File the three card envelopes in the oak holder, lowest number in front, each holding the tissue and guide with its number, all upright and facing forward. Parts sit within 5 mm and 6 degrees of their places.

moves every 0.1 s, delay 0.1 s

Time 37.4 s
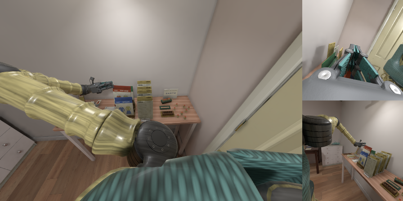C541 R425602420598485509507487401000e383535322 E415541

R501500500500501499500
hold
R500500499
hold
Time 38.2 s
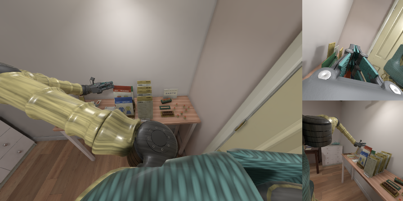C541 R425603421598485509507487401000e383537323 E415541

R508513505500500501500
R505512503
R504509500
R504508499
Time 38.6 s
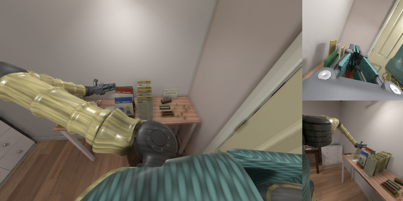C541 R428609422599486509507486401000e383539326 E415541

R506507500500500500500
R506506501
R505504501500500499500
R501504500500499497500
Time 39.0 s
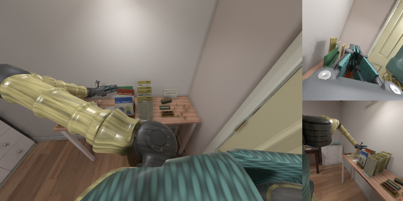C541 R431612423599486509507485401000e383541328 E415541

R496505500501499496500
R491506499501499494500
R489507499501499493500
R489509498500498494500
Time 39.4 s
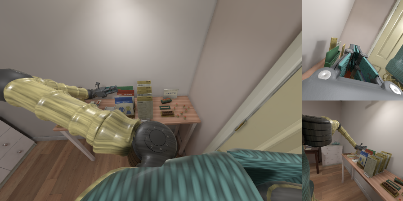C541 R428614422597480510506484401000e381548327 E415541

R491510497500499496500e497515500
R494509498500499497500e499510502
R498507499e500505502
R500504499500500500500e499505500
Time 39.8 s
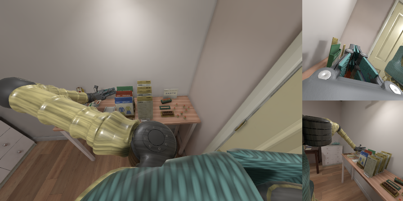C541 R425619422596474511507483402000e380553327 E415541

Re499503499
hold
hold
R487503497500500502517
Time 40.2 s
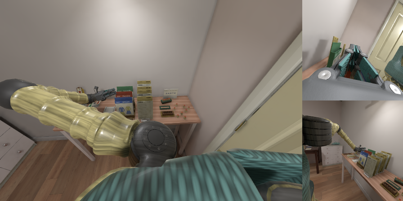C541 R425619422596475511507483402000e380554327 E415541

R474507496500500504512
R467507496500501506500e501499502
R472502499499501509500
R493491505499501514500
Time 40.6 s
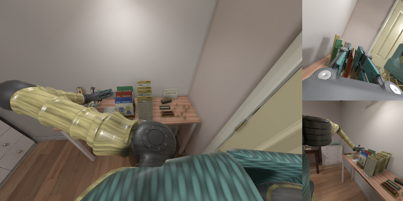C541 R414622421598481510507483402018e380553327 E415541

R514478509500502517500
R527471511500503518500
R531470513500502519500e525438512
R531471514500502519500e530437513
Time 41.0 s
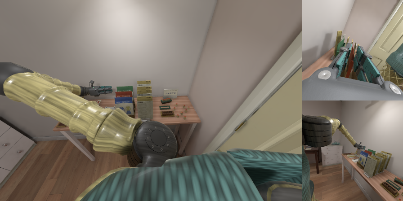C541 R420613425600506508508484402018e388530332 E415541

R530471513499502519500e533440512
R531473513499502519500e536444512
R531475513500502518500e540446512
R531477514500502518500
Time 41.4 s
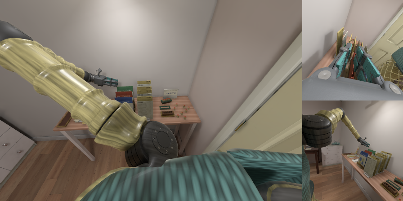C541 R434601431594535504510487401018e404504337 E415541

R530481514500502519500
R530484513500502519500
R530487513500502518500e550461515
R530490513500502518500e553465516
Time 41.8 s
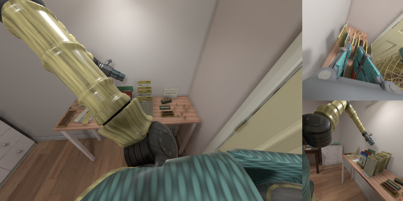C541 R447593438580560502510489401018e425485343 E415541

R530494514499502518500e555469516
R529497514500501518500e556473517
R529500513500502518500
R530503513500502519500e554482516
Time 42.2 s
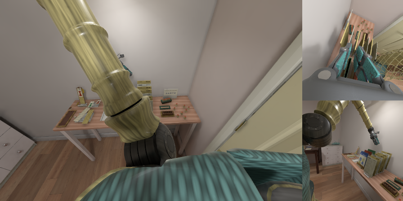C541 R462591445558582499510492401018e450473350 E415541

R530506513500502519500e544488512
R530507513500502518500e535492510
R529507513500502518500e533495511
R529508513500502518500e535497513
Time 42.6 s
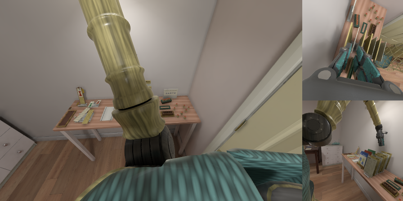C541 R474594450535594498509494401018e468469356 E415541

R528511513500502518500e537500515
R524519511500501518500e533504518
R518527507500501516500e526509520
R509530503500501511500e508511518
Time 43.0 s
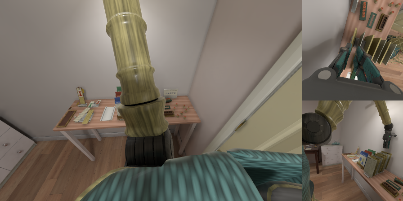C541 R486603456506600496507496400018e482471363 E415541

R502527500500501506500e492512513
R500515499e491507507
Re497502502
R501497497
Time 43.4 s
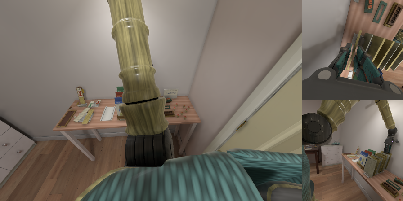C541 R487611455500600496506496400018e480474365 E415541

hold
hold
R498498496
R498498496
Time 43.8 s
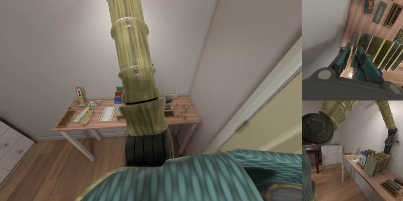C542 R486611453500600496506496400018e480473363 E415541

R498498496
R498499497
hold
R500501500
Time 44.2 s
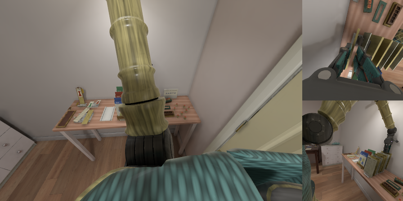C541 R486610453500600496507496400018e479473364 E415541

hold
hold
hold
R500503501e496503502
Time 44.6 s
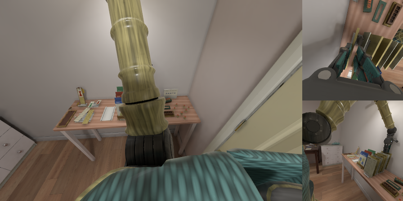C541 R486610455500600496506496400018e479474366 E415541

R500503500e492504502
R500501499e494504502
Re499502502
hold
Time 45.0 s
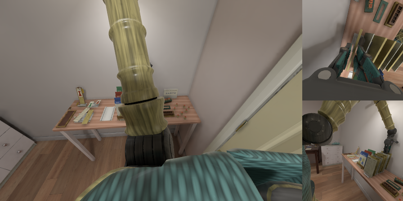C541 R486612455500600496507496400018e477474365 E415541

hold
hold
hold
hold
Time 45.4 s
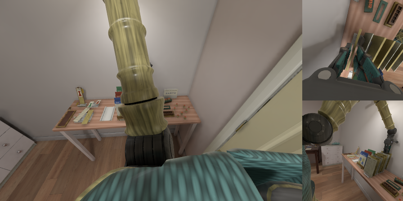C541 R486611454500600496506496400018e477474364 E415541

hold
R501502501
R502503503
R502504505
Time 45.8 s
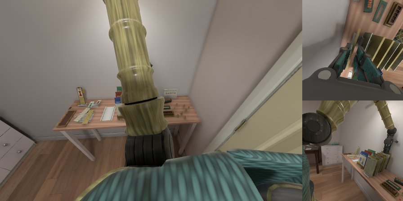C541 R486612456500600496506496400018e478475368 E415541

R501502503
hold
hold
hold
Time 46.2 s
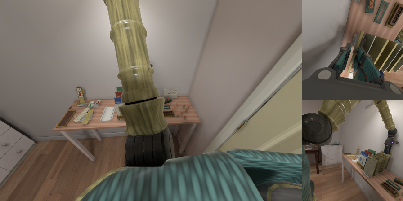C541 R486613456500600496506496400018e478475366 E415541

hold
hold
hold
hold
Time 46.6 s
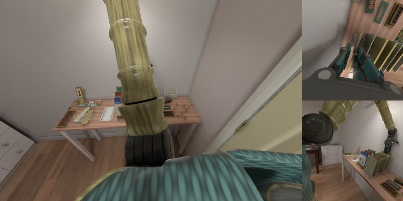C542 R486612454500600496506496400018e477474364 E415541

hold
hold
hold
hold
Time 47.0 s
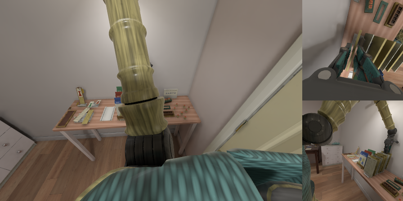C541 R486612456500600496506496400018e478475367 E415541

hold
hold
R501501501500500501482
hold
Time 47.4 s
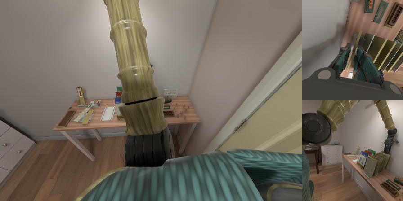C541 R486613457500600496507496400018e478476368 E415541

R500497498501500500500
hold
hold
R499488500e490499496
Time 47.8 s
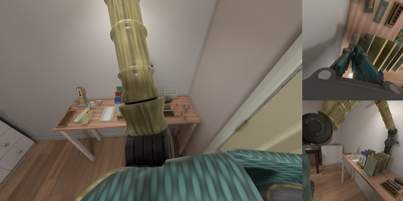C541 R487613455500600496506496400007e478475367 E415541

R499477502e481496489
R497465503503500500500e470493480
R497456501e460494474
R497448499502500500500e455497473
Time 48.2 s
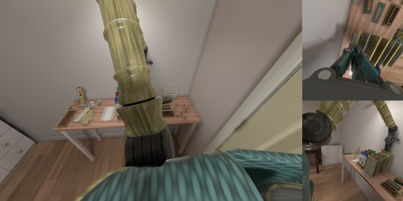C541 R486601456500600497506497400005e466473360 E415541

R496444497e467494473
R495442496
R496443496501500500500
R496444496501500500500
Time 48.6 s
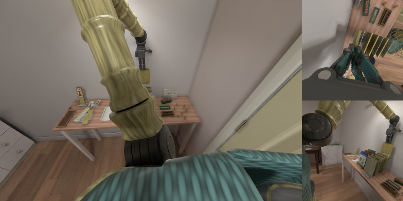C541 R484577455500600499506499400005e457469348 E415541

R494446496
R487455489
R480465479
R472481468497500499500
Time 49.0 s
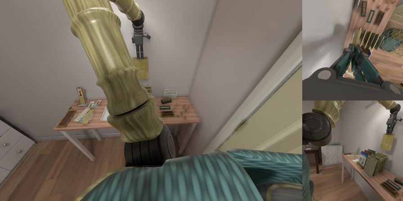C541 R480556452500600500506500400005e455464337 E415541

R468498460496500499500
R466511459496501500500
R464517462496500500500
R466523469496500500500
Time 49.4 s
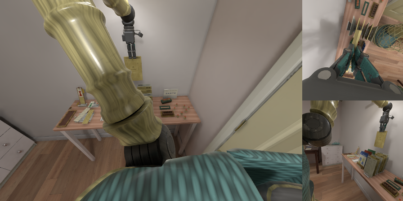C541 R465556436501600495506495400005e445463325 E415541

R468526476497500500500
R470527483498500501500
R473527490
R479525495
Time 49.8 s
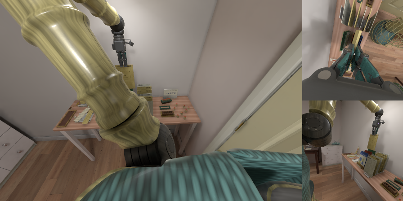C541 R451567427501600491506491401005e437466321 E415541

R484519497
R491510498500500500500
hold
hold
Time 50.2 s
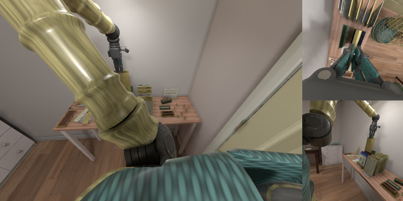C541 R445574425501600491506491401005e435468321 E415541

hold
hold
hold
hold
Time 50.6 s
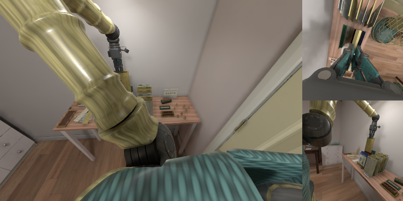C541 R445574426500600491506491401005e435468321 E415541

R500498499
hold
hold
hold
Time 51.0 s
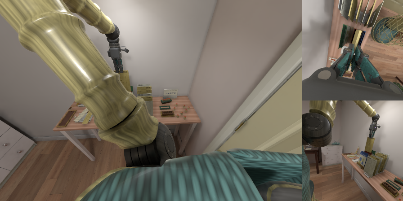C541 R445574426500600491506491401005e435468321 E415541

R499503505499500500500
R498507510
R499513508498500500500
R500519502e494508511
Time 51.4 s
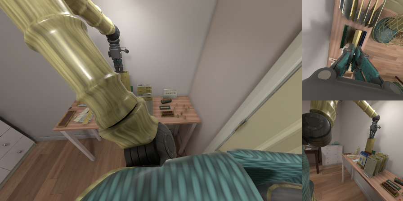C541 R445577428501599489506489401005e434470326 E415541

R500523498e493508508
R500528495500500500500
R501538494499500500500
R501546493
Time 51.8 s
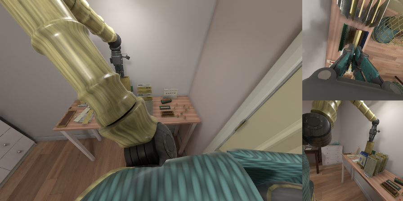C541 R445591427501599488506488401005e431474331 E415541

R501550492499500500500
R500548491
R501539492500500500500
R501528494
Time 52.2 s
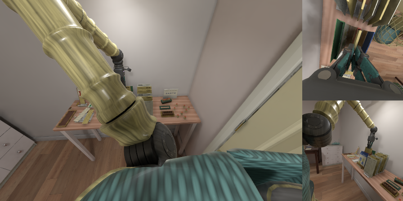C541 R445611424501599486506486401005e429479339 E415541

R501515497500500500500
R500504499
hold
hold
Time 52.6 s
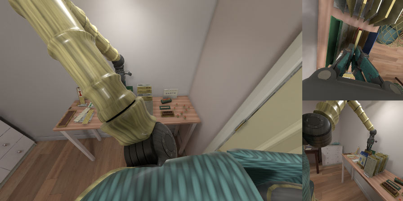C541 R445616423501599486506486401005e429481341 E415541

R500488501500500500512
R501477503
R508467506
R517465509
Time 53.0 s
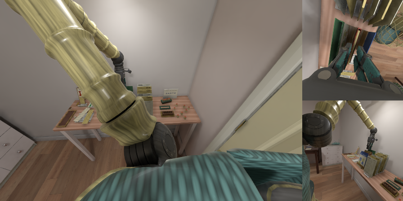C541 R447605425501599486506486401018e431478338 E415541

R532477514
R545492517499500500500
R552501519
R552503518499500500500
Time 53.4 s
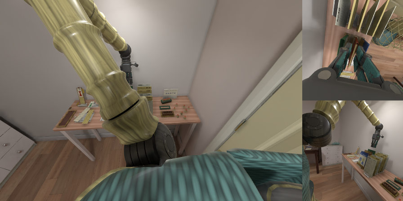C541 R467601433500599485506485401018e440475344 E415541

R552503516499500499500
R550506515
R538517510
R525528503499500500500
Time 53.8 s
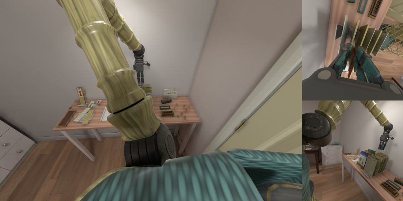C541 R486607438501599484506484402018e451477357 E415541

R513529498
R504522497
R500511497501500499500
hold
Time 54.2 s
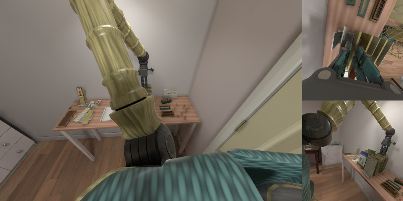C541 R488615437501599483506483402018e453480362 E415541

R500498497
R499498497
hold
hold
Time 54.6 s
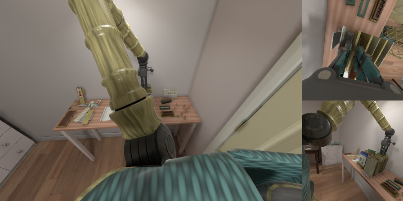C541 R488615438501599484506483402018e453480362 E415541

R500501501500500500482
hold
hold
hold
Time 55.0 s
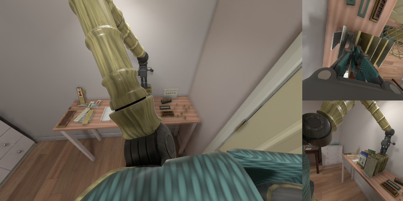C541 R488615437501599483506483402005e453481362 E415541

R500491498
R499479499501500500500
R497466499502500500500
R496455499503500500500
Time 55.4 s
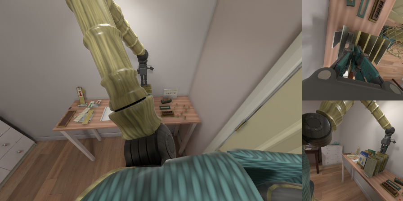C541 R487605437501599486506485401005e452477357 E415541

R496448498503500500500
R496445498503500501500
R496445499503500501500
R496446499503500500500
